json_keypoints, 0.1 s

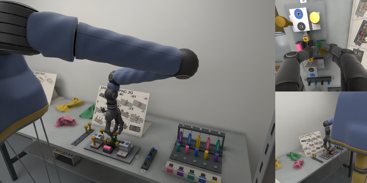R 497 -246 885, -1 1 -100, 99 -16 -1, 20, tips 0 -23 176, 15 11 174, -15 28 178. Base. Camera -276 -783 1543, 83 40 -38, 42 -91 -3
{"arm": {"points": [498.4, -246.5, 1005.1, 477.7, -242.6, 885.3, 517.1, -249.1, 884.9], "thumb": [0.0, -23.0, 175.6], "index": [15.2, 10.8, 174.2], "middle": [-15.2, 28.1, 178.4]}, "base": [0.0, 0.0, 0.000]}

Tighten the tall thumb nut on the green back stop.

{"arm": {"points": [500.2, -253.9, 1006.3, 473.4, -249.4, 886.5, 525.4, -258.2, 886.1], "thumb": [0.0, -25.4, 176.3], "index": [15.2, 34.8, 178.2], "middle": [-15.2, 25.1, 178.4]}, "base": [0.0, -0.2, -0.001]}
